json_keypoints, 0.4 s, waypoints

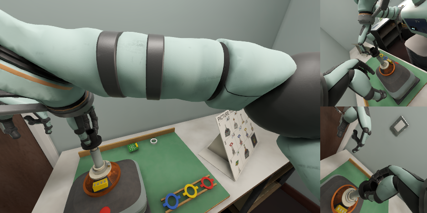R 470 167 1081, 0 0 -100, 97 26 0, 22, tips 13 22 104, 20 56 105, 5 57 105. L 480 313 1086, -17 -5 -98, -26 97 0, 33, tips 13 -8 104, 12 -71 105, 5 -37 62. Base. Head -2 7. Camera 249 -1 1262, 91 -4 -41, -4 -100 1
{"right": {"points": [469.6, 166.5, 1201.2, 449.1, 161.3, 1081.2, 490.0, 172.3, 1081.2], "thumb": [12.5, 21.5, 104.4], "index": [20.4, 56.1, 105.3], "middle": [4.7, 56.8, 105.2]}, "left": {"points": [500.0, 319.0, 1204.5, 473.1, 338.9, 1086.2, 487.1, 287.5, 1086.4], "thumb": [12.6, -7.9, 104.5], "index": [12.5, -70.7, 105.4], "middle": [5.5, -36.9, 62.2]}, "base": [0.0, 0.0, 0.000], "head": [-0.037, 0.128]}

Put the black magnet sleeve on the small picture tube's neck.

{"right": {"points": [469.5, 165.3, 1172.1, 456.3, 163.6, 1052.0, 482.7, 170.7, 1052.2], "thumb": [13.7, 38.3, 99.5], "index": [19.1, 48.1, 103.3], "middle": [4.7, 48.8, 102.1]}, "left": {"points": [500.0, 319.0, 1204.5, 473.1, 339.1, 1086.2, 487.2, 287.2, 1086.4], "thumb": [12.7, -7.4, 104.5], "index": [12.5, -70.9, 105.4], "middle": [5.5, -36.9, 61.7]}, "head": [-0.036, 0.130]}
